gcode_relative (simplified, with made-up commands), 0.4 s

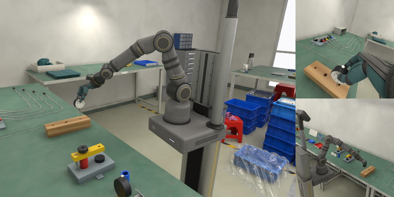R 489 -283 963, 49 10 -87, 20 -98 0, 6, tips 13 26 104, 13 54 105, 6 37 55. Base. Camera 744 762 1324, -52 -79 -32, -84 54 3

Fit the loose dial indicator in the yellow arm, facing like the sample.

G91 G1 X5.9 Y66.9 Z16.2 A0.0 B0.0 C16.5 S0.0
M100 (middle) 0.1 1.1 -2.6
